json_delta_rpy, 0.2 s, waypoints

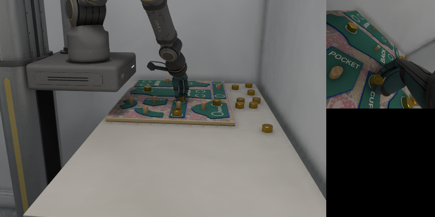R 345 113 31, 0 0 -100, 34 94 0, 24, tips 12 21 104, 18 57 105, 3 57 105. Base. Camera 423 -1047 365, -11 94 -31, 99 12 0

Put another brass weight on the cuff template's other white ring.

{"arm": {"position": {"x": -0.1, "y": -0.2, "z": -0.4}, "grip": 0.12, "thumb": {"thumb_x": 0.5, "thumb_y": 4.0, "thumb_z": -0.5}, "index": {"index_x": 0.0, "index_y": -3.0, "index_z": -0.5}, "middle": {"middle_x": 0.0, "middle_y": -1.5, "middle_z": -0.5}}, "base": {"forward": -0.1, "left": 0.0, "turn_left": 0.0}}
